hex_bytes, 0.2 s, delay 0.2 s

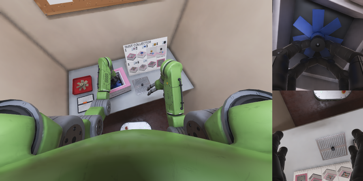R 161 591 262, 0 100 0, -100 0 -5, 126, tips 18 -74 147, 18 74 147, -18 74 147, -18 -74 147. L -217 749 436, 0 100 0, -76 0 -65, 21, tips 18 19 146, 18 -19 146, -18 -5 142, -18 6 141. Base. Camera 1623, 0 91 41, 100 0 0

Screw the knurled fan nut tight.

8008008008008008000008008008008008008008008008008008008008127A87F57FB804D6CF2A800800800800800800800800800800800800800800800
